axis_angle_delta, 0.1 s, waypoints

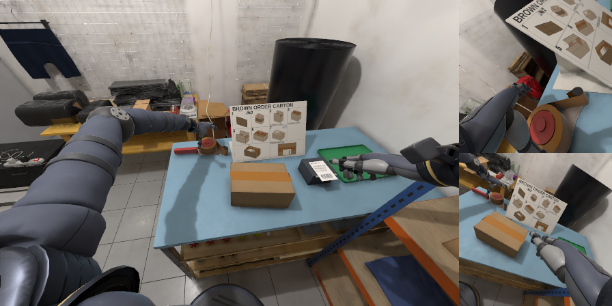R 419 -200 1083, -13 14 -98, 96 26 -9, 0, tips 65 96 79, 23 80 105, 5 84 111, -13 78 106, -32 69 91. L 753 344 868, 18 -4 -98, -95 27 -18, 96, tips 15 31 112, 21 -124 112, 4 -124 113, -12 -125 109, -29 -121 89. Base. Head 17 43. Camera 129 25 1400, 70 22 -68, 30 -96 0

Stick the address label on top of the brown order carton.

right position: 0.0 -0.1 0.1; thumb: 0.0 0.0 0.0; index: 0.0 0.0 0.0; middle: 0.0 0.0 0.0; ring: 0.1 -0.1 -0.1; little: 0.0 0.0 0.0
left position: 0.0 0.0 3.2; rotation: -0.07 0.98 -0.21 0.2; thumb: 0.0 0.0 0.0; index: 0.0 0.0 0.0; middle: 0.0 -0.1 0.0; ring: 0.0 0.0 0.0; little: 0.0 0.0 0.0
base: 0.0 0.0 0.0
head: -0.1 0.0
